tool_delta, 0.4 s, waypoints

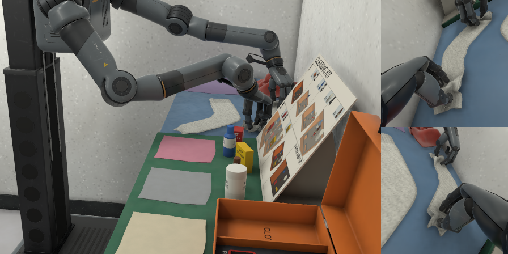R 226 519 1397, 1 100 1, 79 -2 61, 17, tips 17 26 124, 25 59 125, 6 61 125, -13 40 67. L 341 519 1621, 1 100 -1, -46 2 89, 25, tips 16 -22 123, 25 -63 125, 6 -63 124, -13 -40 67. Base. Camera 1336, 1 36 93, 100 -3 0

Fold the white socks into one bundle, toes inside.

R499505505501500500484t500508500i499490499m500492500r500500500 L502496505500501500487t500493500i500508500m500507500r500500500 B500500500
